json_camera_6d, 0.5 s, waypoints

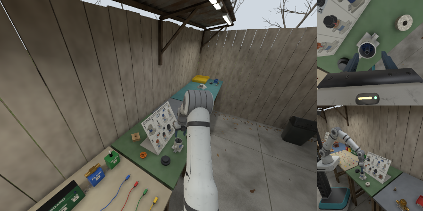R 174 237 893, 0 86 51, 97 -12 20, 62. Base. Camera 795, 0 -86 -51
{"arm": {"position": [0.174, 0.237, 0.893], "rotation": [-0.235, -0.492, 0.838, 0.972, -0.119, 0.203], "gripper": 0.062}, "base": [0.000, 0.000, 0.000]}

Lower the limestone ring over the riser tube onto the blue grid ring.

{"arm": {"position": [0.254, 0.202, 0.957], "rotation": [-0.235, -0.491, 0.839, 0.972, -0.118, 0.203], "gripper": 0.076}, "base": [0.000, 0.000, 0.000]}
